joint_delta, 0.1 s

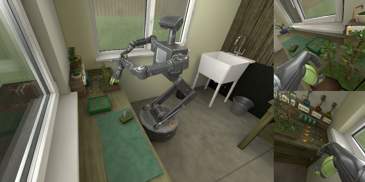R joints 89 116 -95 131 68 -49 43, 326 -446 136, 7 13 -99, 96 -29 3, 35, tips 15 22 124, 24 72 125, 6 72 126, -10 40 66, -21 39 59. L joints 75 -10 -88 69 33 -107 141, 546 -78 86, 35 -12 -93, -47 -88 -6, 27, tips 15 -26 124, 24 -68 125, 7 -67 125, -10 -40 65, -22 -39 59. Torso joints 310. Base. Camera 703 939 707, -31 -76 -58, -93 36 3

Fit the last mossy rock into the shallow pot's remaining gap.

R500500500500500500500499t500500500i499500500m500499499r500500499l500500499 L501500501500501499498508t500507500i500493500m499493500r500499501l500500500 B500500500
